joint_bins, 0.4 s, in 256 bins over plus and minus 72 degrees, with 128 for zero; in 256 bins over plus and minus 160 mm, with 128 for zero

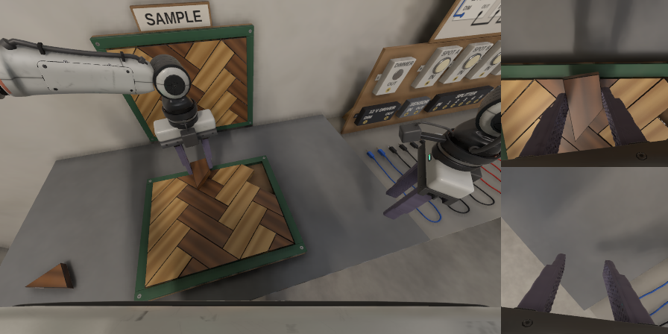R joints 84 80 -84 125 -90 91 -15, 349 -345 103, 0 0 -100, 86 -50 0, 54. L joints 105 32 -114 96 102 -74 83, 477 150 84, 0 1 -100, 39 -92 -1, 48. Torso joints 386. Base. Head 0 52. Camera 146 0 498, 62 0 -78, 0 -100 0

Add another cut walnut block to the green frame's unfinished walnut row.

128 128 128 128 128 128 128 108 127 102 129 117 134 131 181 77 128 128 128 128 128 128
